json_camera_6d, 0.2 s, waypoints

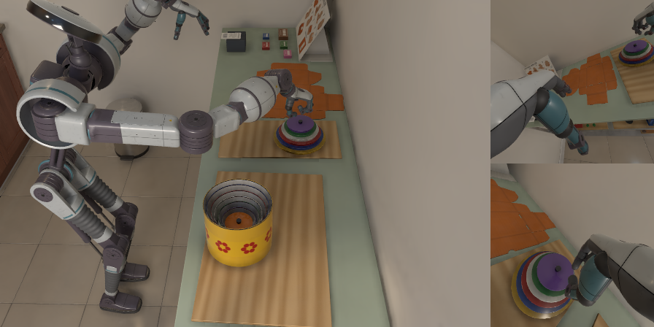R 230 -204 2054, 2 75 66, 92 -28 29, 6, tips 24 39 133, 26 77 136, 9 54 93. L -248 -595 2204, 2 75 66, -95 23 -23, 119, tips 21 14 152, 30 -130 154, 6 -130 154. Base. Camera 1373, -2 -75 -66
{"right": {"position": [0.230, -0.204, 2.054], "rotation": [-0.399, -0.604, 0.691, 0.917, -0.277, 0.287], "gripper": 0.006, "thumb": [0.024, 0.039, 0.133], "index": [0.026, 0.077, 0.136], "middle": [0.009, 0.054, 0.093]}, "left": {"position": [-0.248, -0.595, 2.204], "rotation": [0.326, 0.623, -0.710, -0.945, 0.231, -0.231], "gripper": 0.119, "thumb": [0.021, 0.014, 0.152], "index": [0.030, -0.130, 0.154], "middle": [0.006, -0.130, 0.154]}, "base": [0.000, 0.000, 0.000]}

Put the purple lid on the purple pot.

{"right": {"position": [0.243, -0.210, 2.083], "rotation": [-0.417, -0.595, 0.687, 0.908, -0.296, 0.295], "gripper": 0.006, "thumb": [0.024, 0.039, 0.133], "index": [0.026, 0.077, 0.135], "middle": [0.009, 0.054, 0.093]}, "left": {"position": [-0.248, -0.595, 2.204], "rotation": [0.326, 0.622, -0.712, -0.945, 0.232, -0.230], "gripper": 0.119, "thumb": [0.021, 0.014, 0.152], "index": [0.030, -0.130, 0.154], "middle": [0.006, -0.130, 0.154]}, "base": [0.000, 0.000, 0.000]}
